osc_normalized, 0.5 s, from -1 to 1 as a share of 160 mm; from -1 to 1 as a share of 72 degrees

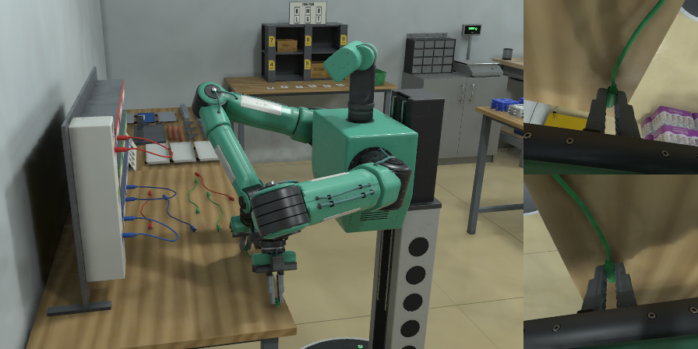R 378 -82 30, 7 -41 -91, 99 12 2, 12. L 348 238 30, 1 40 -92, -100 -5 -3, 11. Base. Camera 629 1466 822, -18 -92 -33, -98 19 0

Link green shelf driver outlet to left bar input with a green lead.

[0.451, -0.083, 0.400, 0.045, -0.148, 0.287, 0.99, 0.487, -0.103, 0.406, -0.019, -0.151, -0.314, 0.99, 0.000, 0.000, 0.000]
